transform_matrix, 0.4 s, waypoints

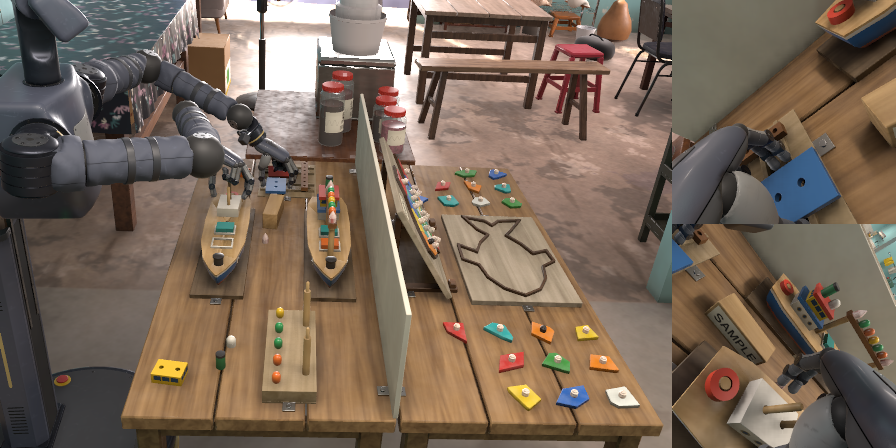R 423 155 106, -2 -28 -96, 100 -9 0, 63, tips 16 8 124, 24 86 125, 6 86 125, -10 41 58, -22 40 53. L 554 382 26, 1 0 -100, -100 8 -1, 61, tips 15 -9 125, 24 -87 126, 6 -85 125, -10 -40 66, -21 -39 60. Camera 467 -1463 914, 13 87 -48, 99 -11 6
right matrix: 0.091 0.996 -0.023 0.423 0.956 -0.094 -0.277 0.155 -0.278 0.003 -0.961 0.106; gripper: 0.063; thumb: 0.016 0.008 0.124; index: 0.024 0.086 0.125; middle: 0.006 0.086 0.125; ring: -0.010 0.041 0.058; little: -0.022 0.040 0.053
left matrix: -0.078 -0.997 0.008 0.554 -0.997 0.078 -0.001 0.382 0.001 -0.008 -1.000 0.026; gripper: 0.061; thumb: 0.015 -0.009 0.125; index: 0.024 -0.087 0.126; middle: 0.006 -0.085 0.125; ring: -0.010 -0.040 0.066; little: -0.021 -0.039 0.060

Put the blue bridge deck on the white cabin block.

right matrix: 0.100 0.995 -0.024 0.418 0.958 -0.103 -0.268 0.131 -0.269 0.004 -0.963 0.164; gripper: 0.073; thumb: 0.015 0.001 0.124; index: 0.024 0.092 0.125; middle: 0.006 0.092 0.125; ring: -0.010 0.040 0.063; little: -0.022 0.039 0.057
left matrix: -0.077 -0.997 0.004 0.553 -0.997 0.077 -0.001 0.382 0.000 -0.004 -1.000 0.024; gripper: 0.053; thumb: 0.015 -0.013 0.125; index: 0.024 -0.083 0.126; middle: 0.006 -0.080 0.125
